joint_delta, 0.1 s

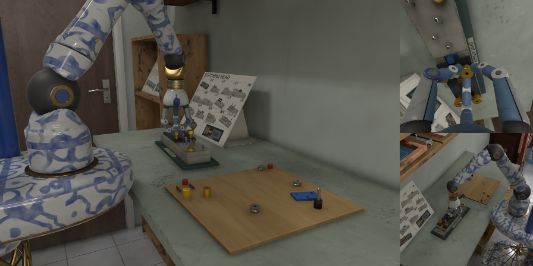R joints -15 31 21 106 -14 46 -87, 443 236 89, -1 0 -100, -64 77 1, 19, tips 0 -17 146, 16 8 146, -16 10 146. Torso joints 588. Base. Camera 39 -784 351, 42 87 -24, 90 -44 -1

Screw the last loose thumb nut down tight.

R446493434493545503745485t500514493i481491489m517489490 B500500500
